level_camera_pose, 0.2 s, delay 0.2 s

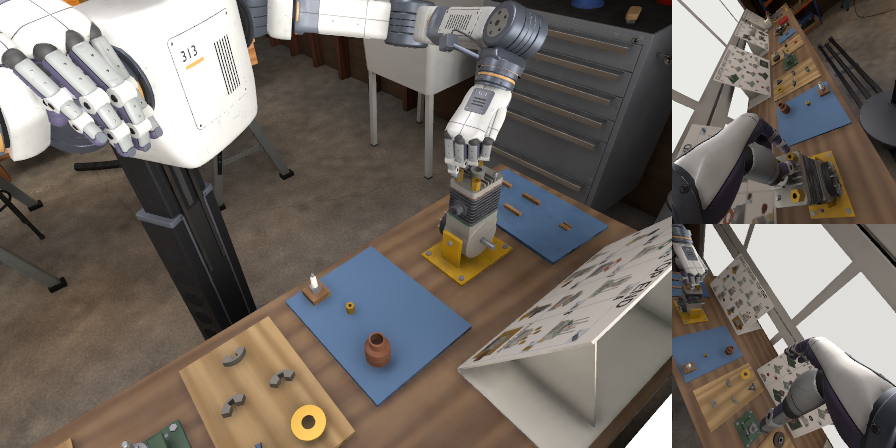R -239 174 361, 0 100 0, 91 0 -41, 96, tips 15 -12 123, 21 106 124, 4 106 125, -13 107 122, -28 104 102. L 169 448 622, 0 100 1, 65 -1 76, 5, tips 15 -33 125, 16 -61 126, 6 -45 63, -10 -43 56, -22 -42 51. Base. Camera 668, -7 67 74, 99 10 0
R440543340500600500591500459096t500500500i500500500m500500500r500500500l500500500 L542612406500600501565499576005t500500500i500500500m500500500r500500500l500500500 B500500500

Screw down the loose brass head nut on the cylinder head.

R440543341500600500591500459096 L542611406500600501486499599009t501504500i500497500m500501505r500504504l501502505
